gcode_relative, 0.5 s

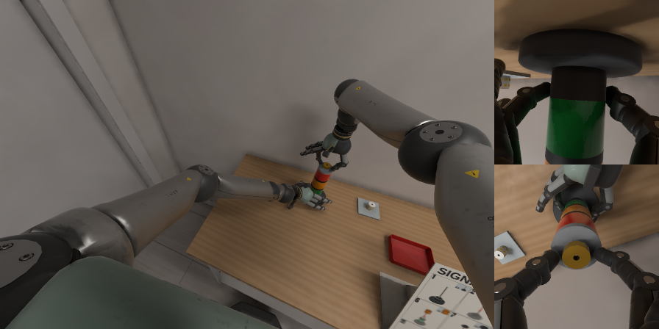R 708 -124 233, 1 0 -100, 38 93 0, 36, tips 0 -27 145, 23 103 129, 0 26 147, -23 103 129. L 702 -120 42, 60 -57 -55, 69 72 0, 51, tips 0 37 145, 23 -78 145, 0 -32 147, -23 -78 145. Base. Camera 134 25 777, 64 21 -74, 31 -95 0

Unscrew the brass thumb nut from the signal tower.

T1 G91 G1 X0.1 Y-0.5 Z0.5 A0.8 B0.1 C-62.4 S35.3
T2 G91 G1 X0.0 Y0.0 Z0.0 A0.0 B0.0 C0.0 S36.1
